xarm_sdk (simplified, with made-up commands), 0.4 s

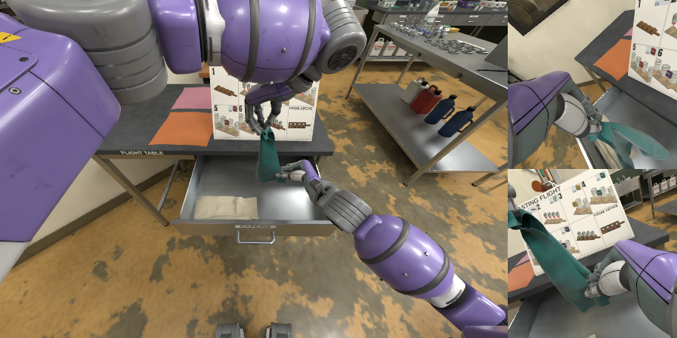R 486 -82 918, 38 75 -54, 91 -42 5, 0, tips 14 42 126, 22 51 126, 3 50 126, -13 47 122. L 522 -22 1071, 4 3 -100, -30 -95 -4, 0, tips 15 -36 125, 22 -49 125, 3 -47 126, -12 -47 122. Base. Head 0 50. Camera 155 0 1331, 64 0 -77, 0 -100 0
right.set_servo_cartesian([485.8, -81.6, 918.0, 174.4, -57.0, 70.0])
right.set_gripper_position(0)
right.move_thumb(13.8, 41.7, 125.8)
right.move_index(21.7, 51.4, 126.0)
right.move_middle(3.5, 50.1, 126.3)
right.move_ring(-12.7, 46.9, 121.5)
left.set_servo_cartesian([522.3, -21.8, 1070.7, -177.9, -1.5, -17.7])
left.set_gripper_position(0)
left.move_thumb(14.8, -35.8, 125.0)
left.move_index(21.9, -48.9, 125.2)
left.move_middle(3.4, -47.4, 126.3)
left.move_ring(-12.4, -47.1, 121.8)
base.move(0.0, 0.0, 0.0)
head.move(-0.1, 49.9)

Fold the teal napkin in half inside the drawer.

right.set_servo_cartesian([487.8, -111.6, 924.8, 173.5, -48.0, 74.4])
right.move_thumb(15.8, 58.1, 120.8)
right.move_index(20.8, 42.4, 122.3)
right.move_middle(4.0, 45.4, 123.9)
right.move_ring(-12.7, 46.8, 121.5)
left.set_servo_cartesian([522.4, -22.5, 1061.4, -181.6, -2.0, -13.0])
left.move_thumb(15.7, -49.8, 120.6)
left.move_index(20.5, -41.2, 122.3)
left.move_middle(4.1, -43.0, 124.1)
left.move_ring(-12.4, -47.8, 121.8)
